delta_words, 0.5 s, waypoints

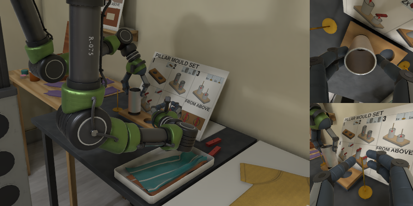R 69 441 1030, 14 0 99, 99 0 -14, 20, tips 0 -19 145, 12 18 147, -12 18 146. L -65 467 1234, -1 100 1, 92 2 -39, 48, tips 0 33 145, 12 -32 146, -12 -33 146. Base. Camera 1394, 2 39 92, 100 -5 0

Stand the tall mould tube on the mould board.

R right 0 tipaway 0t500500501i500500500m500500501 L right 1 down 6 near 1 tipaway 0 close 15t500490498i500508498m500510498 B500500500
